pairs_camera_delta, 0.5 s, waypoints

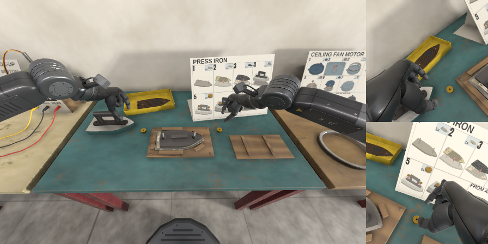R 181 -29 532, -30 66 69, -4 -73 68, 19, tips 15 23 125, 15 71 125, 6 43 74, -10 41 66, -21 39 59. L -234 -42 494, 19 69 70, -14 73 -67, 32, tips 15 -14 125, 15 -79 125, 6 -44 74, -10 -40 66, -21 -39 60. Base. Head 0 37. Camera 480, 0 -68 -73

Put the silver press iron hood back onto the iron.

R: position x=-2 y=-1 z=+0 rotation rx=+0.0 ry=+0.4 rz=+0.2 thumb thumb_x=+0 thumb_y=-1 thumb_z=+0 index index_x=-1 index_y=+0 index_z=+0 middle middle_x=+0 middle_y=+0 middle_z=+0 ring ring_x=+0 ring_y=+0 ring_z=-1 little little_x=+1 little_y=-1 little_z=-1 | L: position x=-121 y=-22 z=+41 rotation rx=+0.3 ry=-13.7 rz=+1.1 grip=-1 thumb thumb_x=+0 thumb_y=+0 thumb_z=+0 index index_x=+0 index_y=+0 index_z=+0 middle middle_x=+0 middle_y=+0 middle_z=+0 ring ring_x=+0 ring_y=+0 ring_z=+0 little little_x=+0 little_y=+0 little_z=+0 | base forward=+0 left=+0 turn_left=+0.0
